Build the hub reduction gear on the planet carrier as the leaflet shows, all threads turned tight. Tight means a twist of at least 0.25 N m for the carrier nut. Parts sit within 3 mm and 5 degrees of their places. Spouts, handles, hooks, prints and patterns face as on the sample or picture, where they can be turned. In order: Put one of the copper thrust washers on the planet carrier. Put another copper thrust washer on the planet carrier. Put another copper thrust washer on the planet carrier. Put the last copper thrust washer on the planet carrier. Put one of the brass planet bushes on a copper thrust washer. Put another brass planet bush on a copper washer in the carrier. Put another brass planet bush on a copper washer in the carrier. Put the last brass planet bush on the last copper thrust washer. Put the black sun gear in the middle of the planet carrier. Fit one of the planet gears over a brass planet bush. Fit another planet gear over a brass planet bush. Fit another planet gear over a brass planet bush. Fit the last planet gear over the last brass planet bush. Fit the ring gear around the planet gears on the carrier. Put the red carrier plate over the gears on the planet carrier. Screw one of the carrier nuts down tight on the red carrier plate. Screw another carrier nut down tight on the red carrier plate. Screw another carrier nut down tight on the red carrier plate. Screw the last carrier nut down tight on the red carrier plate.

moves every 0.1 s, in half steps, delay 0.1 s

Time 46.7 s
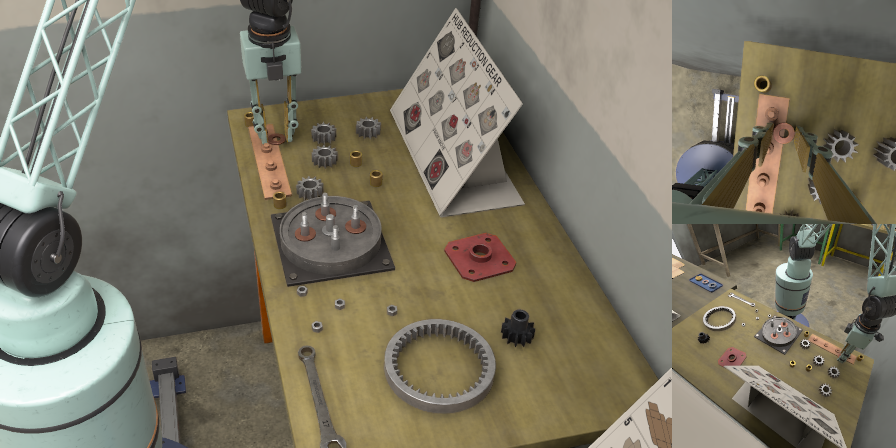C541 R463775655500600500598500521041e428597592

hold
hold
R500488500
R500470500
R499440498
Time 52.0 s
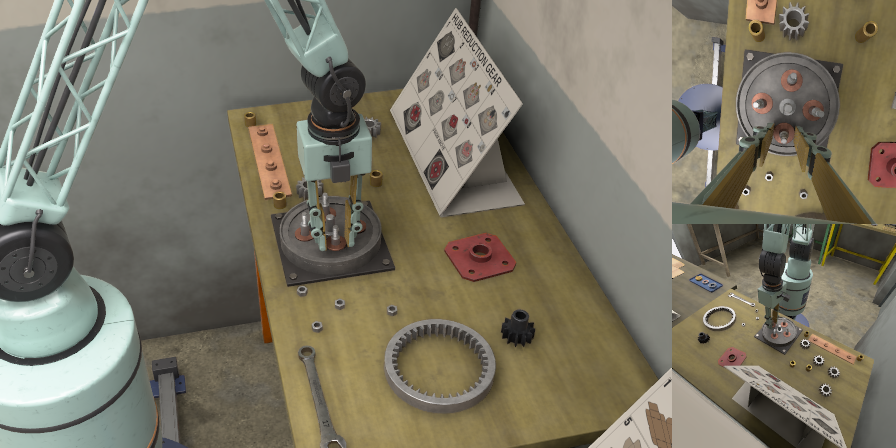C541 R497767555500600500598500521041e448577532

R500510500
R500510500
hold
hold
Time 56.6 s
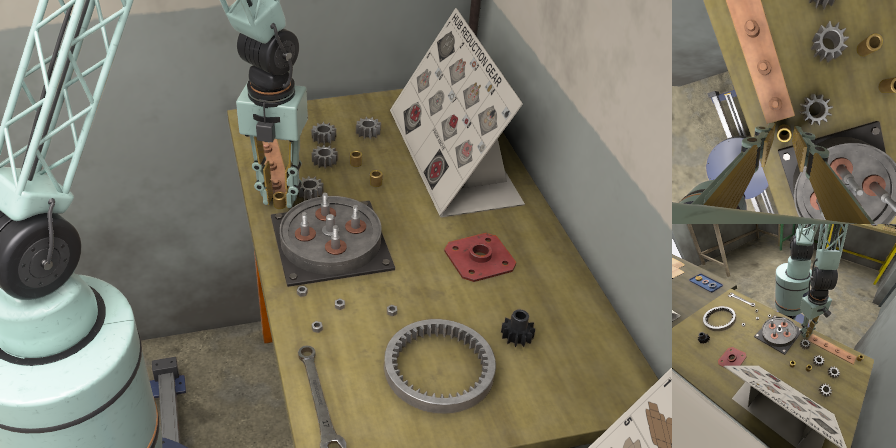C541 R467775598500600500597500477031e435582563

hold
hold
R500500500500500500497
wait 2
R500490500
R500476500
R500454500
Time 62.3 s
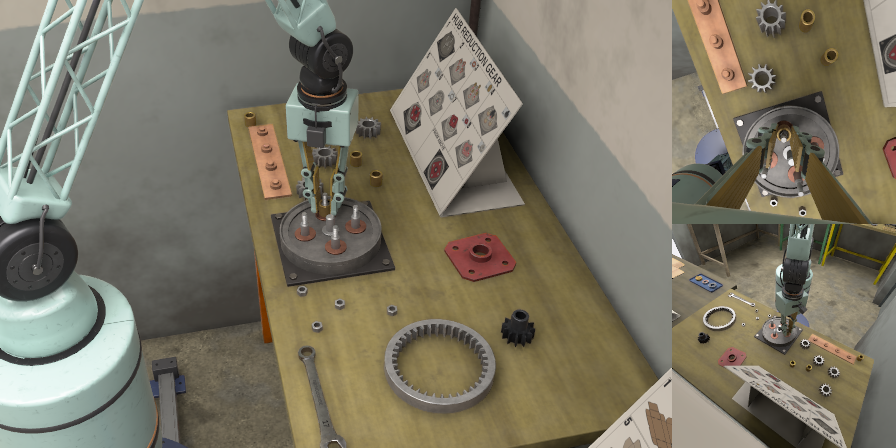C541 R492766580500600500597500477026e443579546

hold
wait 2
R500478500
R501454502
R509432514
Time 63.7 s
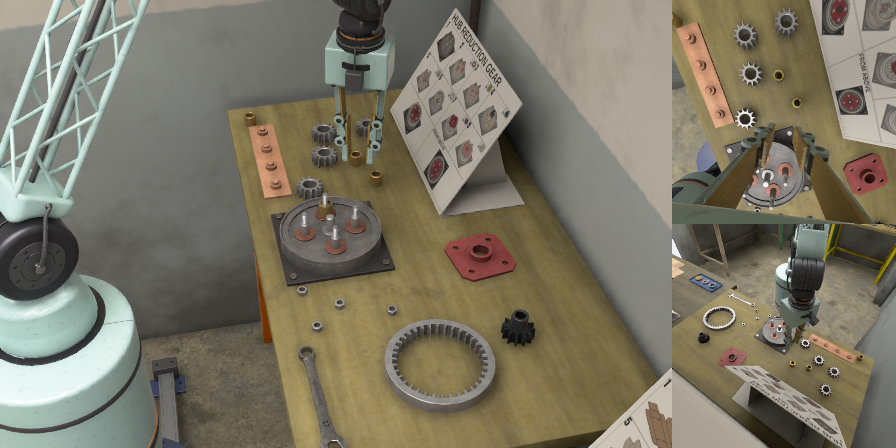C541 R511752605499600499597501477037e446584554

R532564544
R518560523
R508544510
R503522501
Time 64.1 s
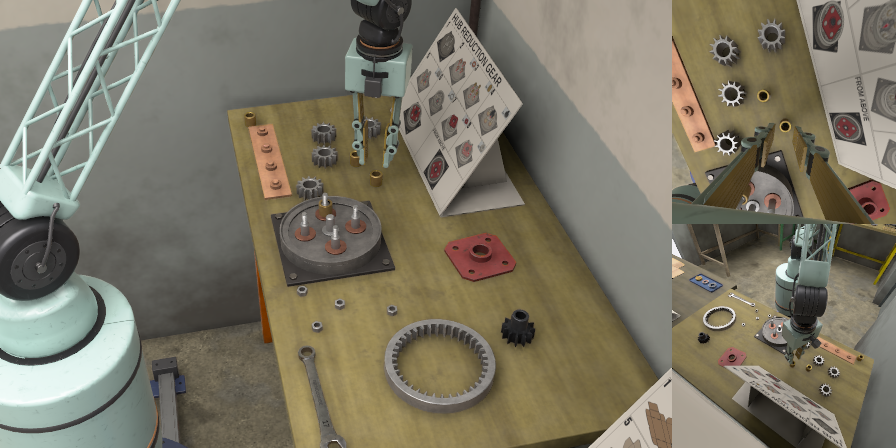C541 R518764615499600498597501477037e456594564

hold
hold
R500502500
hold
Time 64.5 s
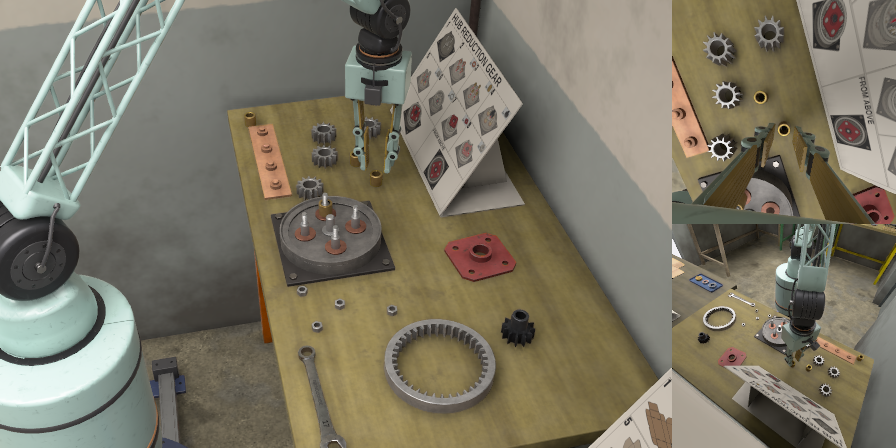C541 R519766615500600500597500477037e457595565

hold
R500514500
R499528498
R500534500
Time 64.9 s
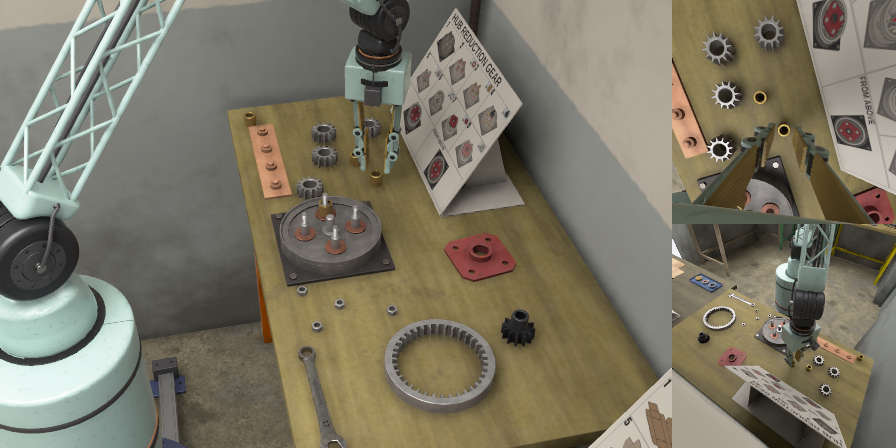C541 R519767615500600500597500477037e457595565

R500526500
R500518500
R500512500
R500508500
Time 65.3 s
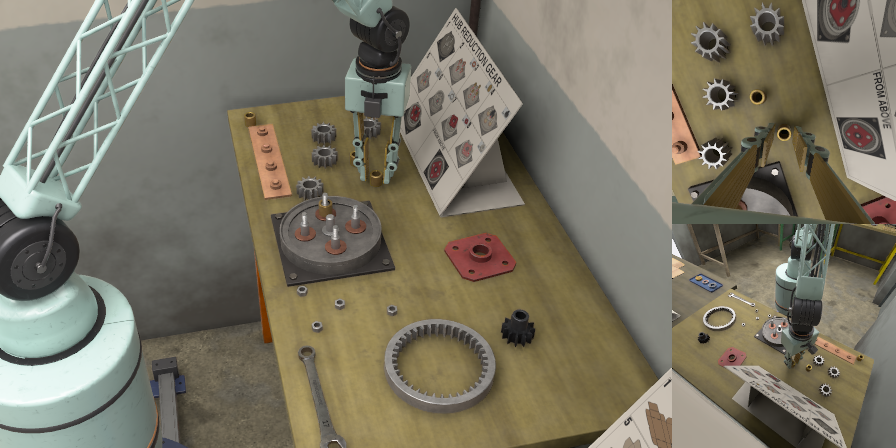C541 R519774615500600500597500477037e460599567

hold
hold
hold
R500500500500500500486
hold
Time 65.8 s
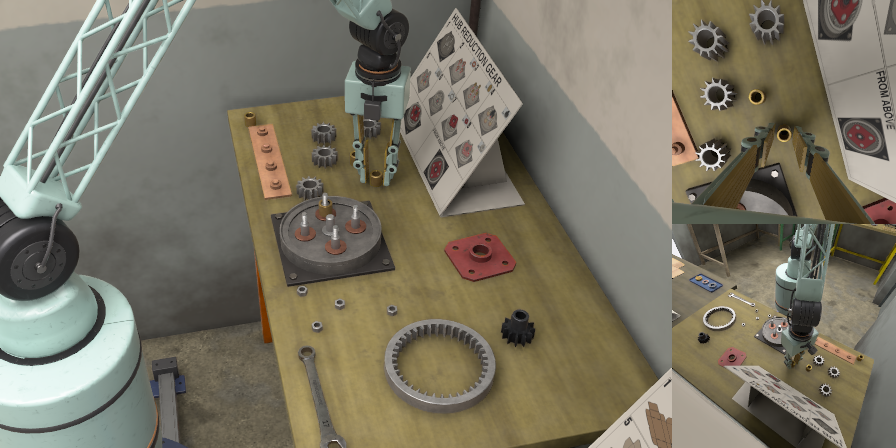C541 R519775615500600500597500477037e460599568

hold
hold
hold
hold
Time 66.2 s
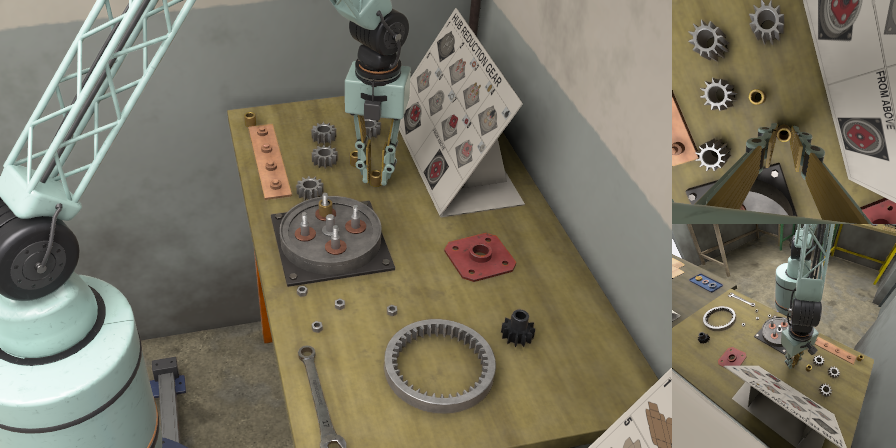C541 R519775615500600500597500477026e460599568

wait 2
R500488500
R500472500
R500448500
R501430497
R497416486
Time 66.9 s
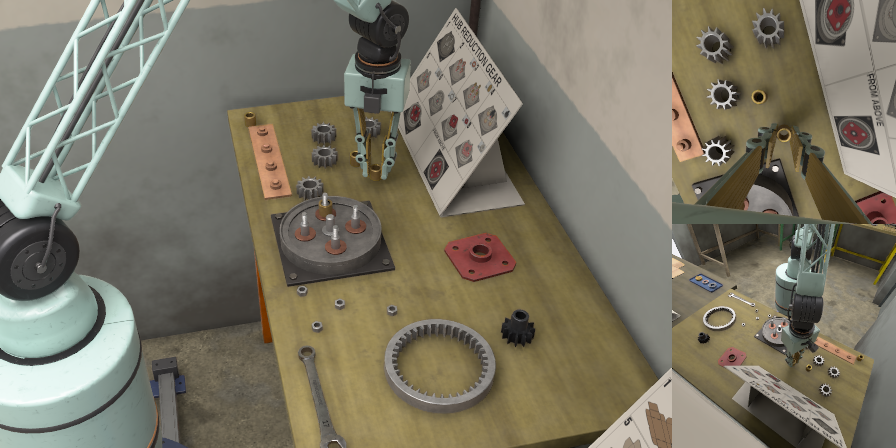C541 R519769615501600500597500477026e457596565

R493414471
R485432444
R478456421
R476478409
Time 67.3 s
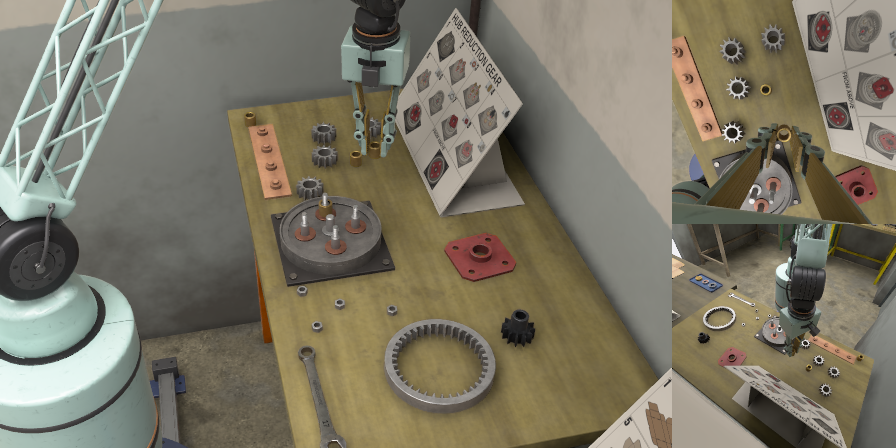C541 R517751608501600501597499477026e449585555

R473490403
R475498400
R475500402
R477504412
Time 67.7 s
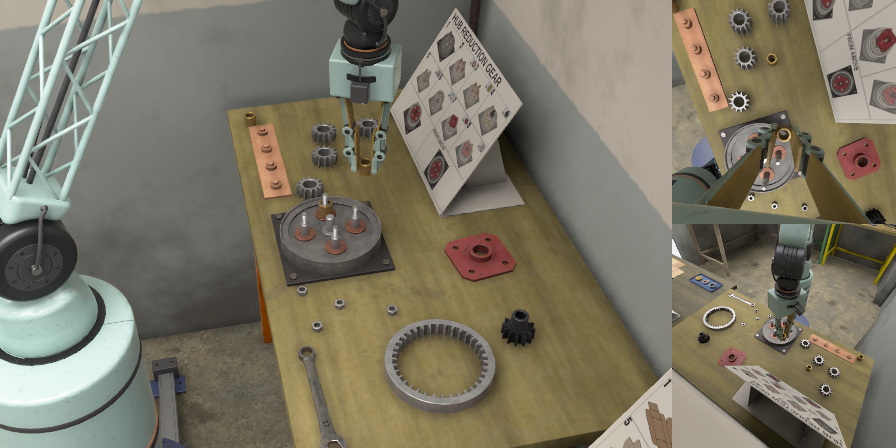C541 R511748588501600502597500477026e443577542

R480510424
R487520449
R493526475
R497518493
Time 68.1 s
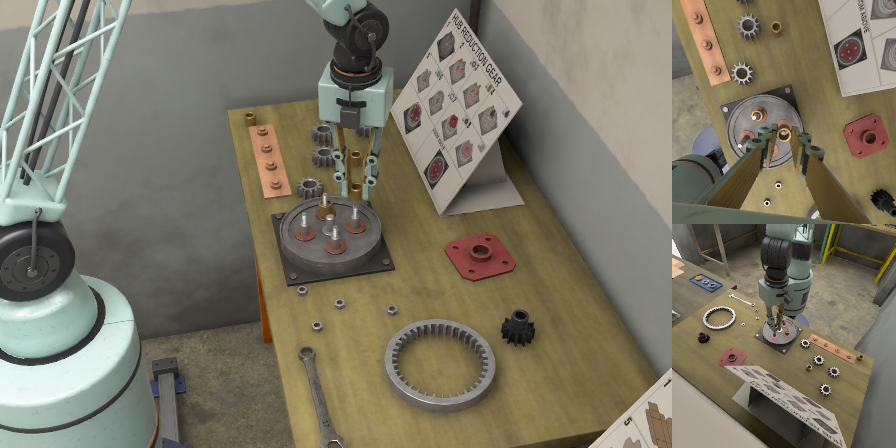C541 R507750571501600502597500477026e441574534

R499506498
hold
hold
R500502500
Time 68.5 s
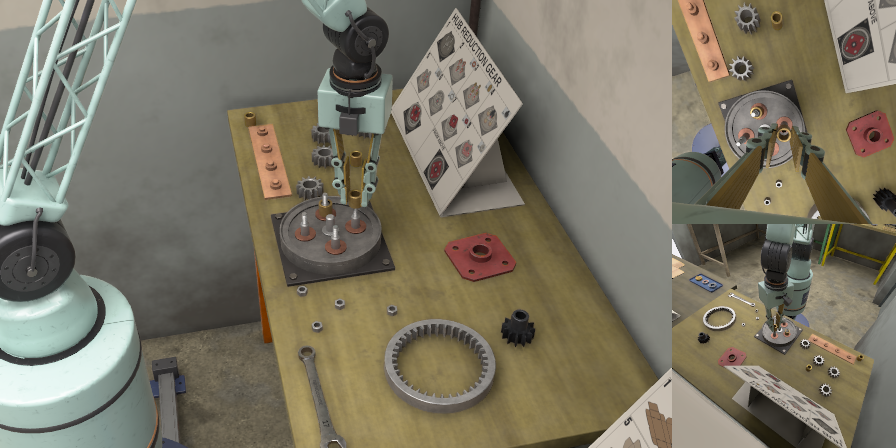C541 R507752570500600500597500477026e442575535

R500506500
R500508500
R500510500
R500510500
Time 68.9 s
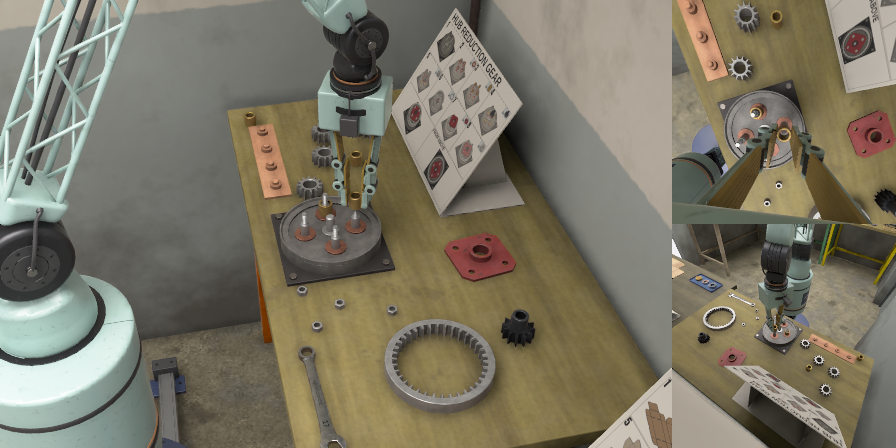C541 R507754570500600500597500477026e443576535

R500510500
R500510500
R502510499
R502510499
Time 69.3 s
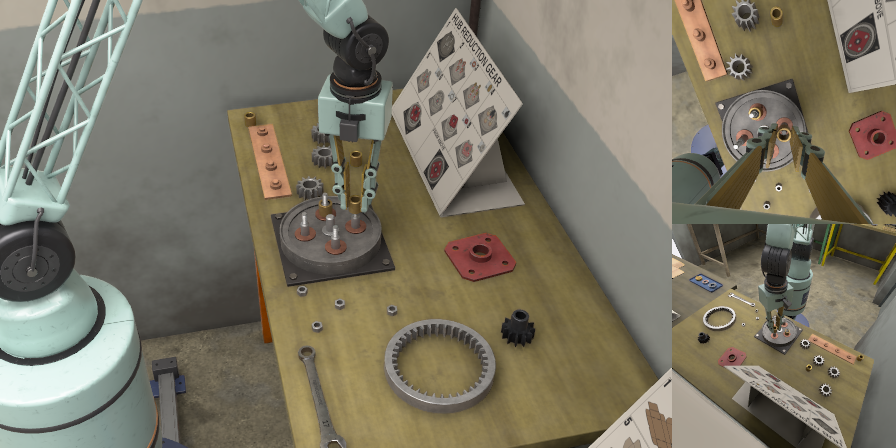C541 R507756570500600500597500477026e445577536

R500510500
R500510500
R500510500
R500510500
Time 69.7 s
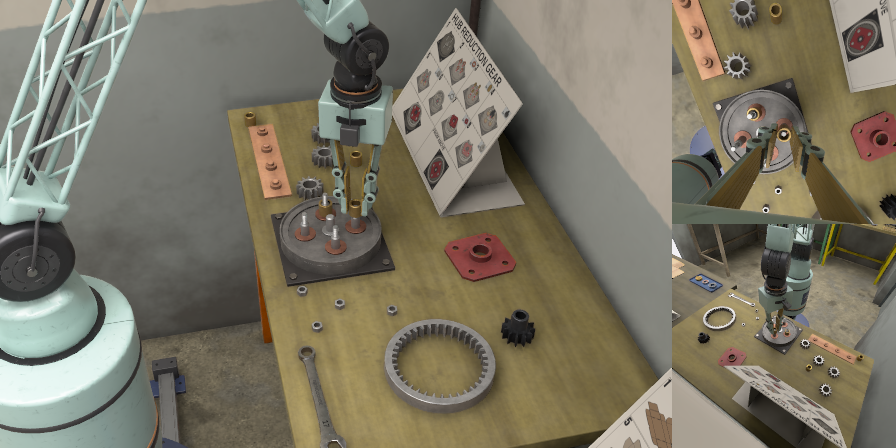C541 R507758570500600500597500477026e446578537

R500512500
R500510500
R500510500
R500510500
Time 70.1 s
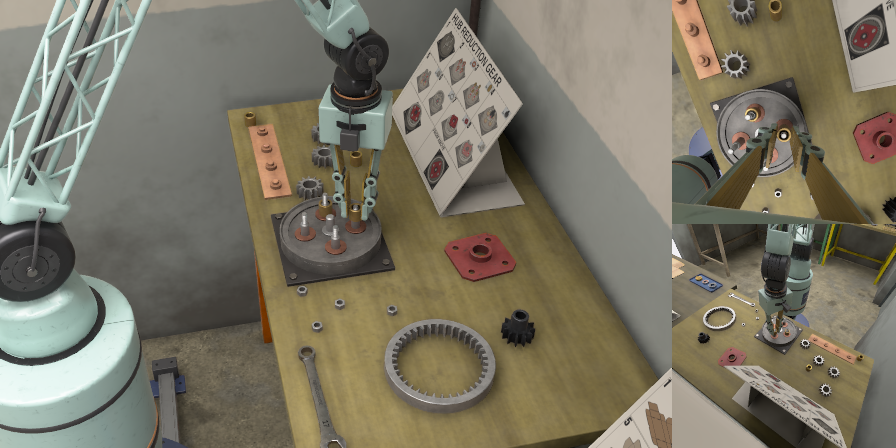C541 R507761570500600500597500477026e448579538

R500510500
R500510500
R500510500
R500512500
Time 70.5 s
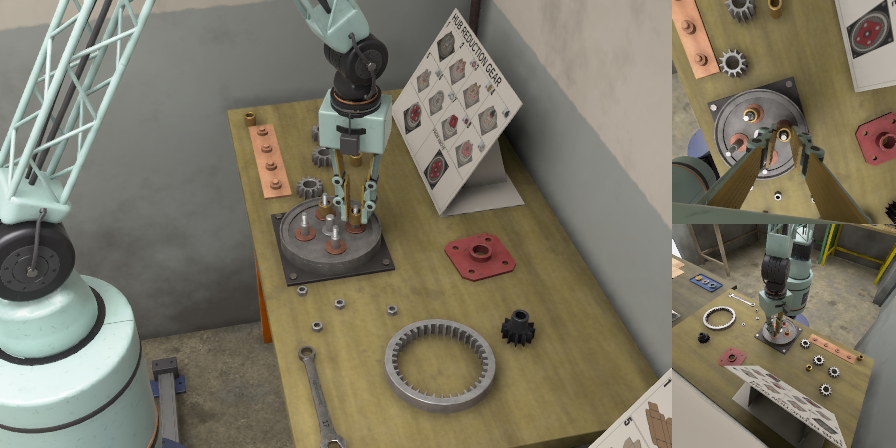C541 R507763570500600500597500477026e450580539

R500512500
R500510500
hold
hold
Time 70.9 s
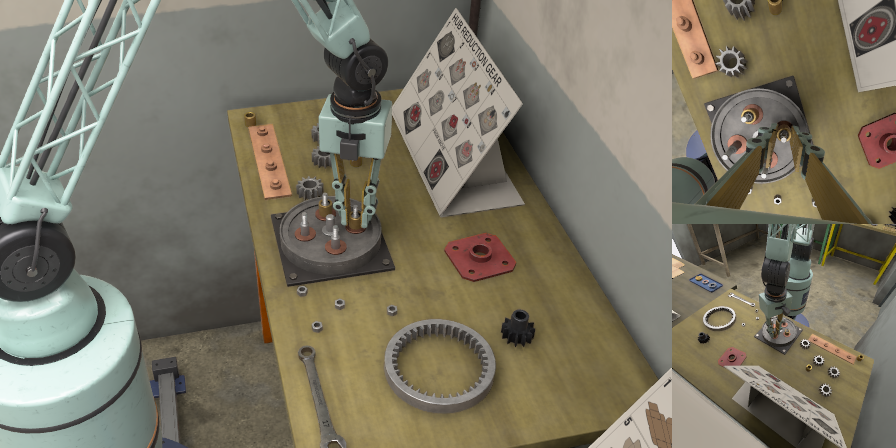C541 R507766570500600500597500477026e451581540

R500502500500500500511
hold
hold
hold
hold
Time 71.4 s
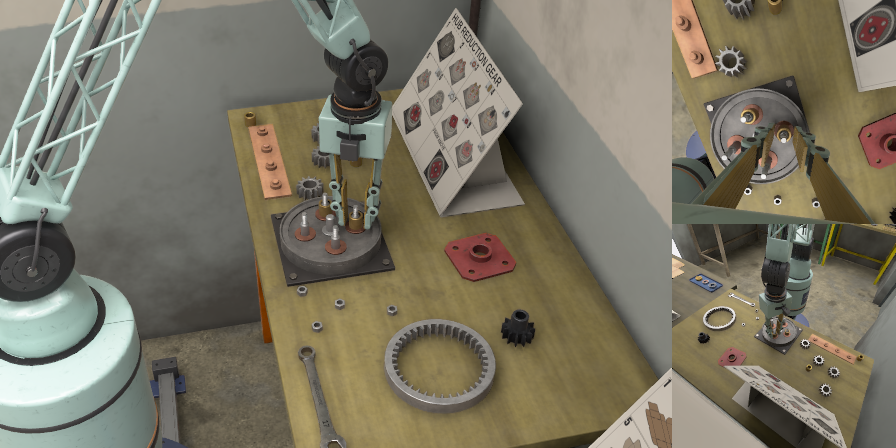C541 R507766570500600500597500477037e452581540

hold
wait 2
R500476500
R499452503
R499432515500502500500
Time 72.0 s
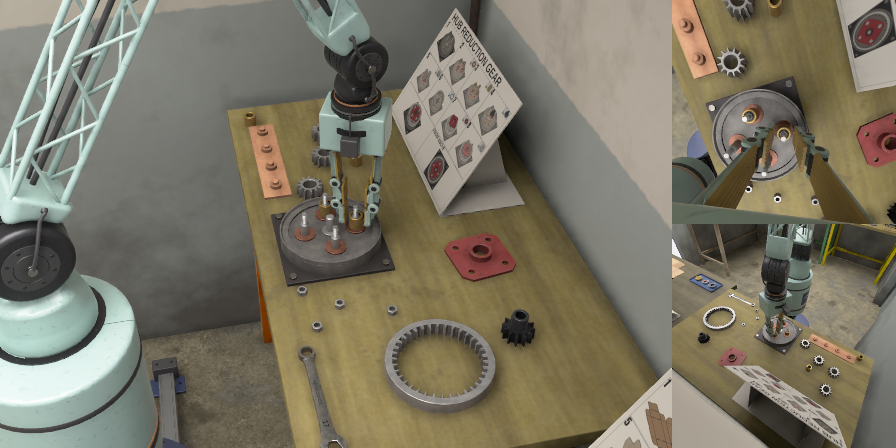C541 R507762570500600500597500477037e450581539

R502432533500506500500
R500452562499516503500
R501482587499524503500
R504502599501530502500
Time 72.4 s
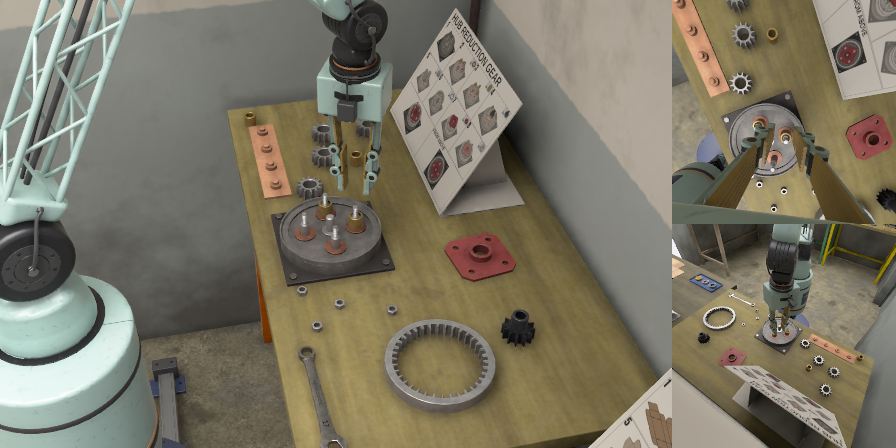C541 R507750580500600500595500469037e441576538

R502500600502534499500
R503500602502536499500
R503504602503536501500
R503506597504536500500
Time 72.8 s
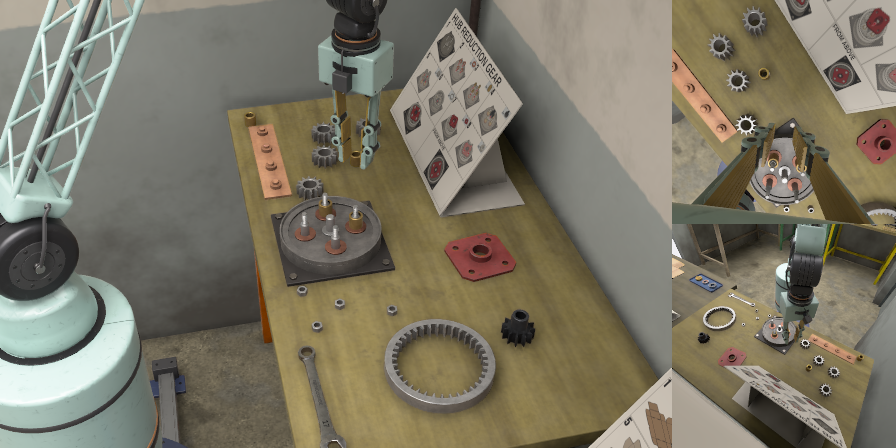C541 R507750602500600498584499445037e443580550

R503512597504536499500
R501520598504536499500
R502532594504534499500
R502548577504530499500
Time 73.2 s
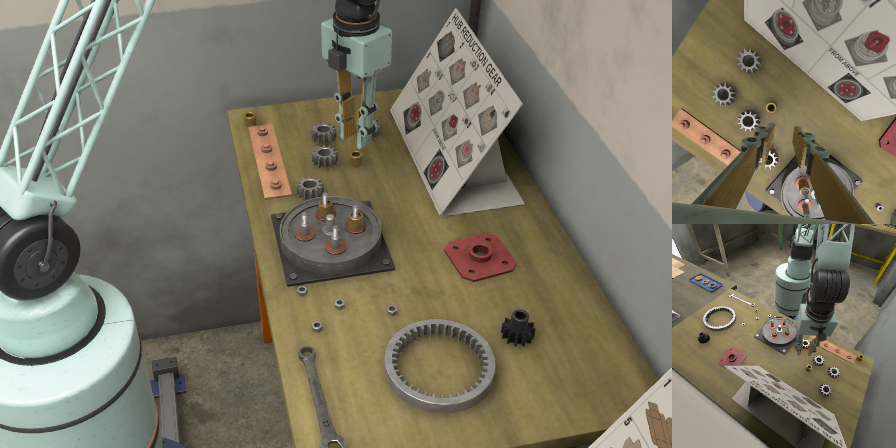C541 R508753623500600498566499425037e445587563

R501560558504526500500
R501556532504516500500
R502542512
R499522503
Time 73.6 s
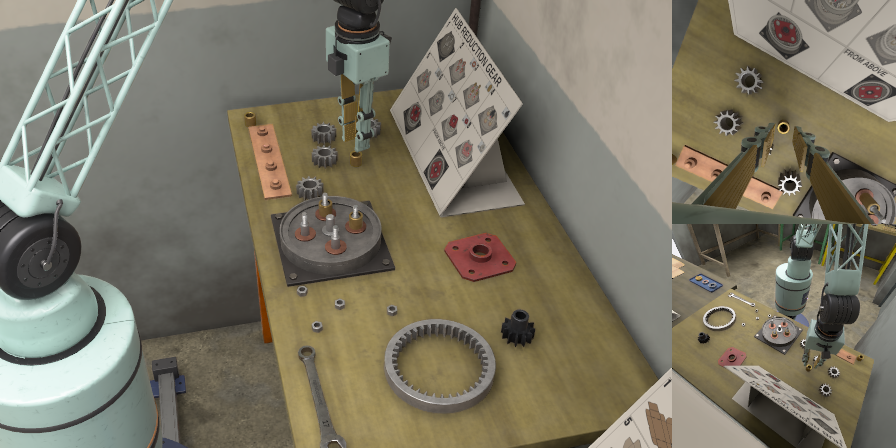C541 R508765634499600498553499415037e450596575

R500508500504500499500
hold
hold
R500514500
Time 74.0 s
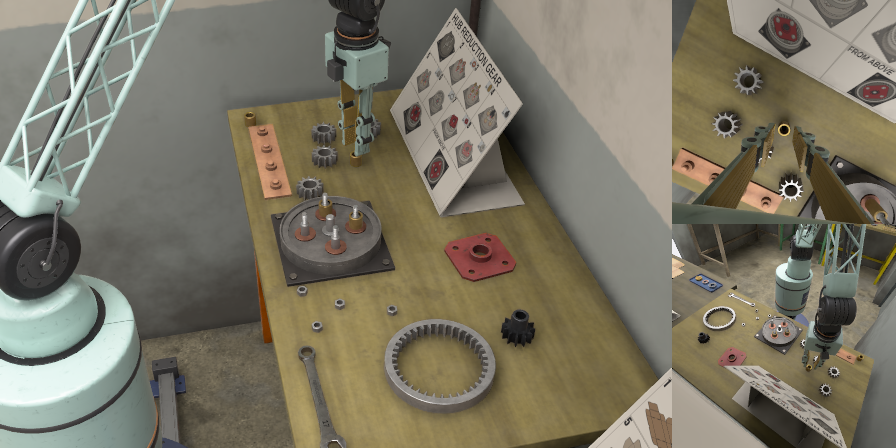C541 R508767634500600500553500415037e451597575

R500528500
R502534499
R499528498
R500520500
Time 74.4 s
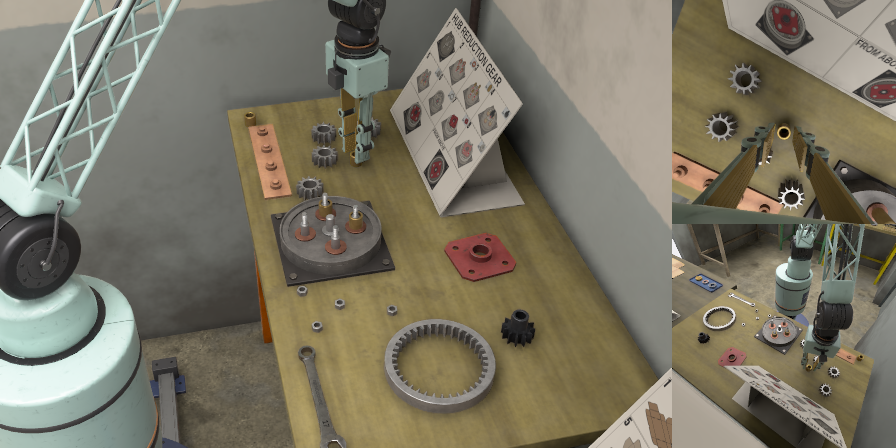C541 R508772633500600500553500415037e453600577

R500514500
hold
hold
hold
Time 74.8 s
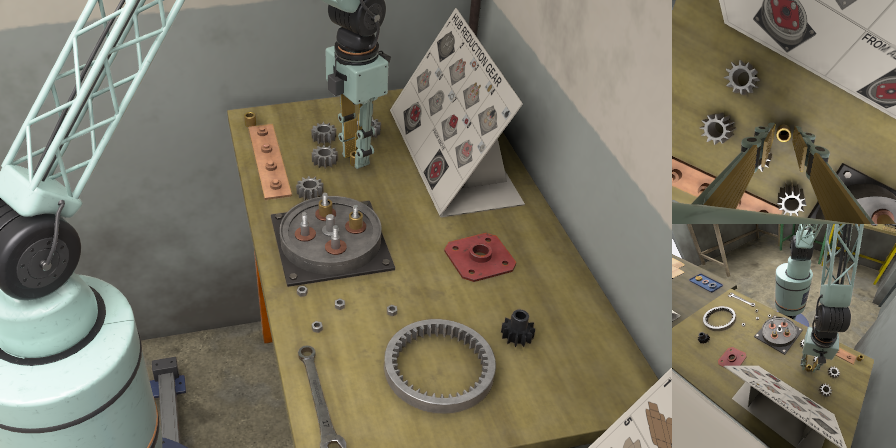C541 R508775633500600500553500415037e454601578

R500500500500500500486
hold
hold
hold
hold
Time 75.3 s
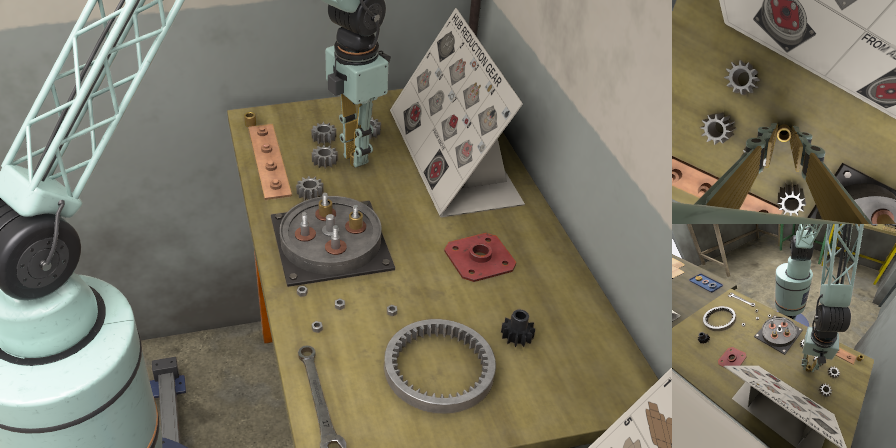C541 R508775633500600500553500415026e454601578

hold
R500488500
R500472500
R500446500
R499426498
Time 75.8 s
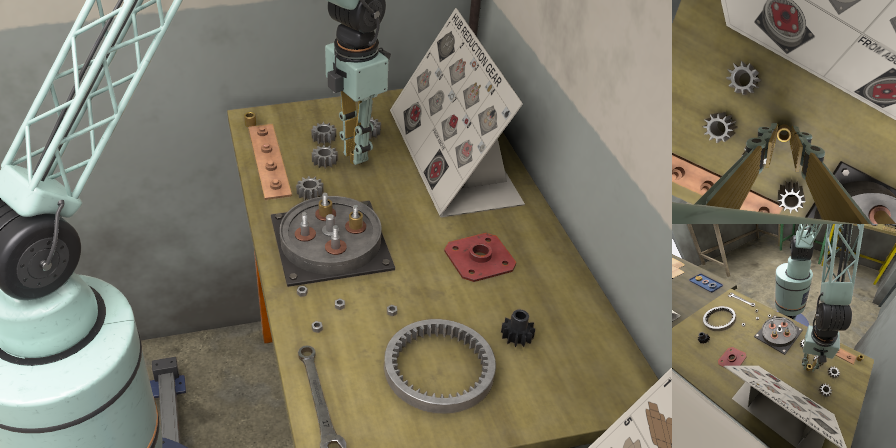C541 R508772633500600500553500415026e453599577

R491414482
R486416463
R478436438
R468460416
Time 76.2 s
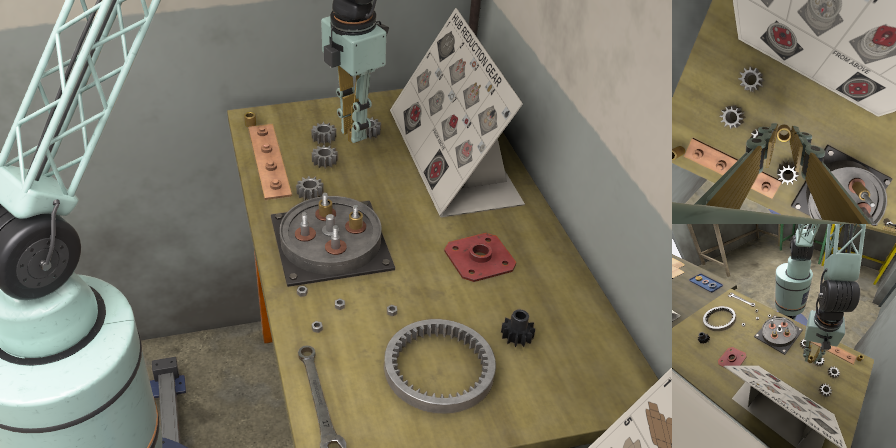C541 R506754629501600501553500415026e445589568

R463480405
R463488403
R465496402
R463498403
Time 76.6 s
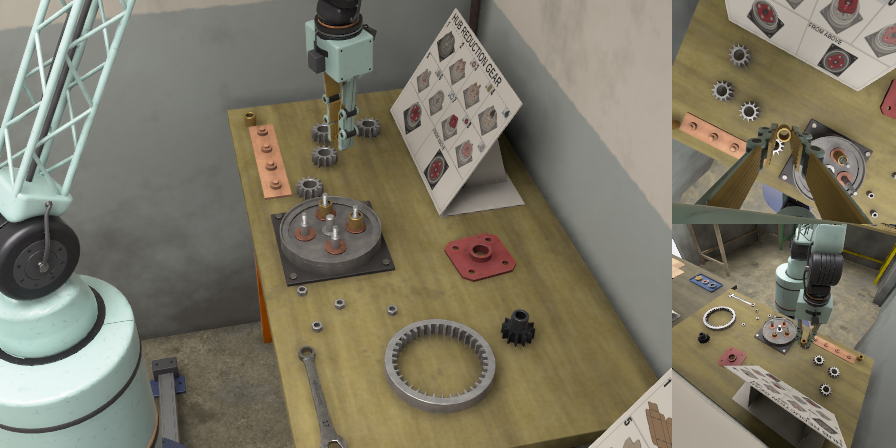C541 R499748610501600502553501415026e437579553

R463500403
R462500401
R462500401
R463502403
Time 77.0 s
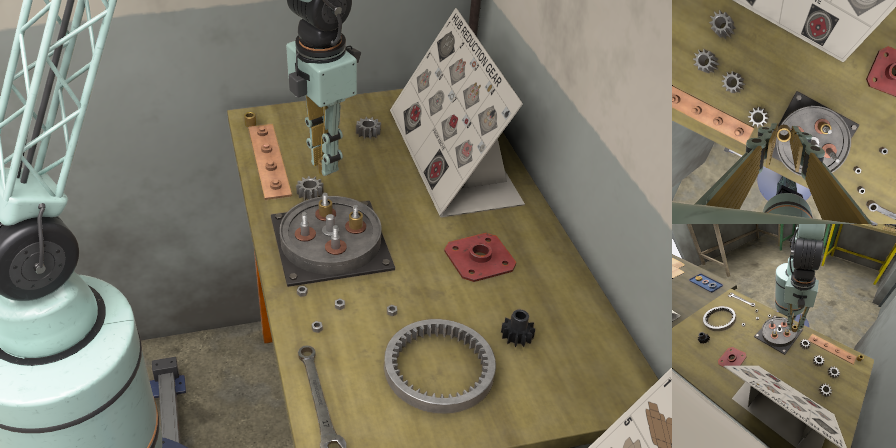C541 R491748588501600502553501415026e431572541

R465506409
R470510422
R480520448
R490524474
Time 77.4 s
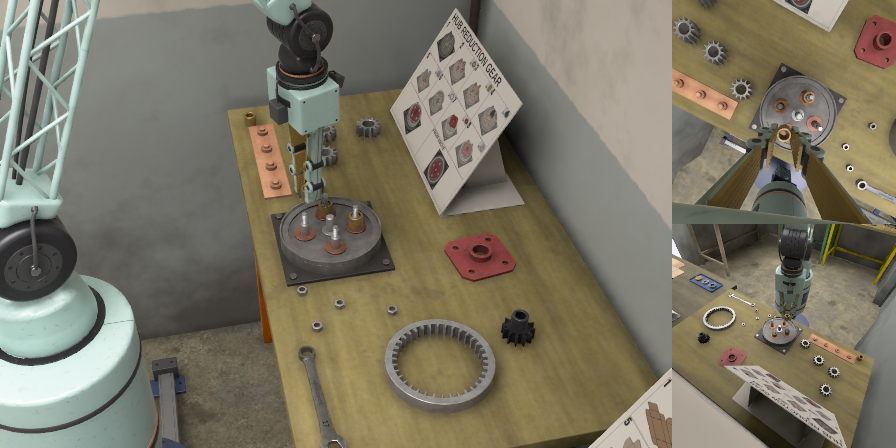C541 R483749569500600502553502415026e426568531

R497518493
R499506498
hold
hold
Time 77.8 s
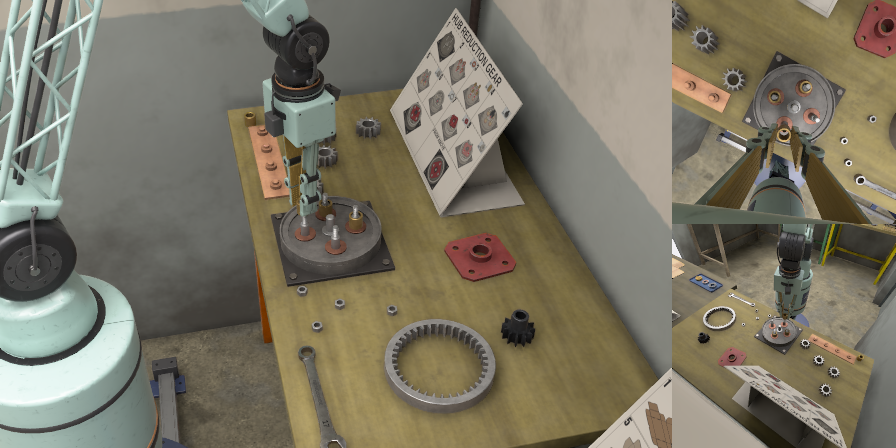C541 R482752565500600500553500415026e428569531

R500502500
R502508499
R500510500
R500510500
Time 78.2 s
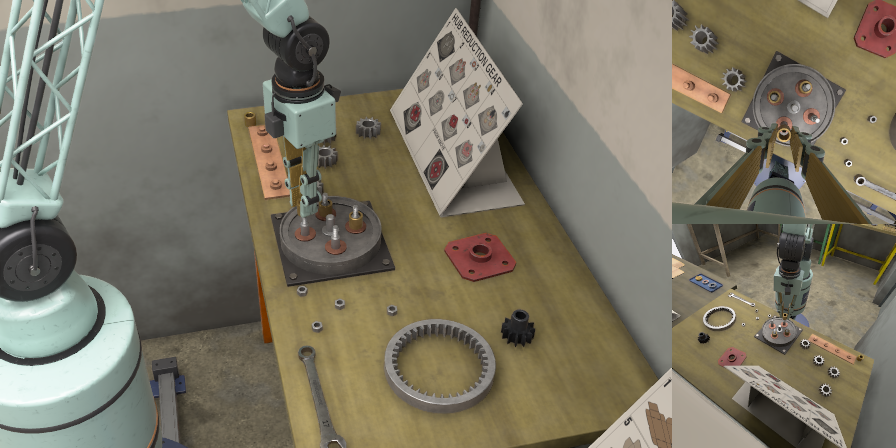C541 R482753565500600500553500415026e429569532

R500510500
R500512500
R500510500
R500508500
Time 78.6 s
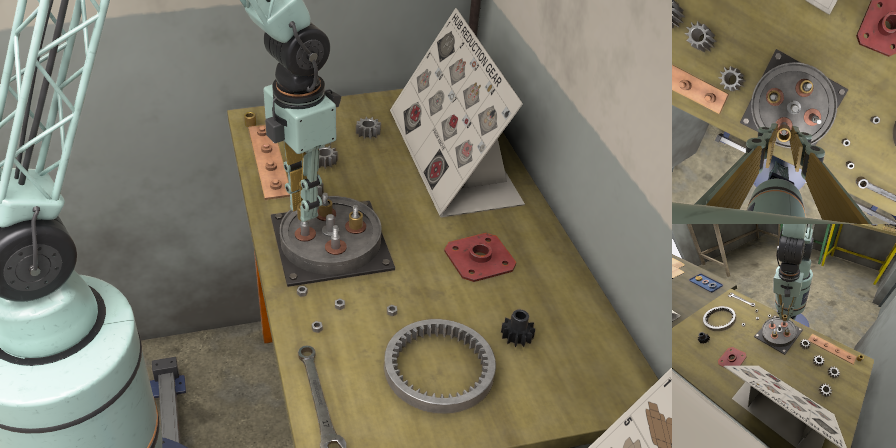C541 R482756565500600500553500415026e431570533

R500510500
R500512500
R500512500
R500510500
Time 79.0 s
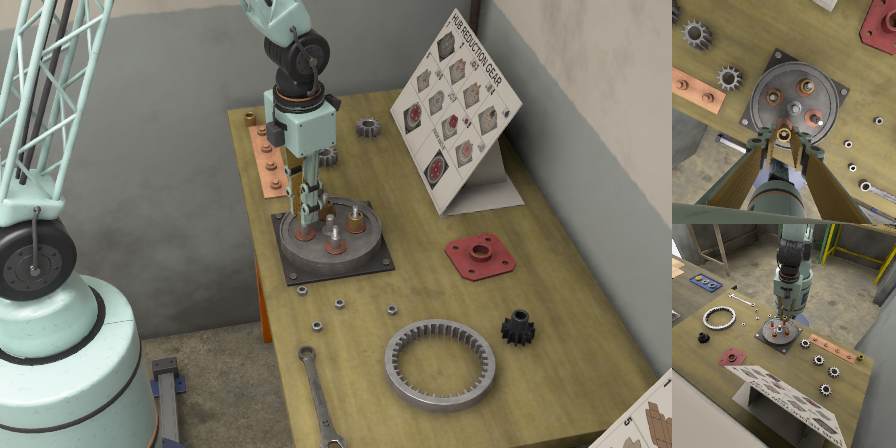C541 R482758565500600500553500415026e433571534

R500510500
R500510500
R500510500
R500510500
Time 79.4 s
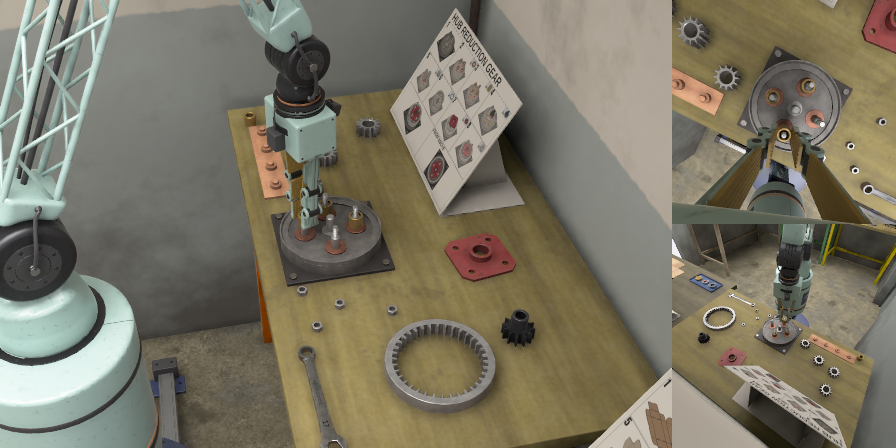C541 R482761565500600500553500415026e435572535

R500510500
R500510500
R500510500
R500510500
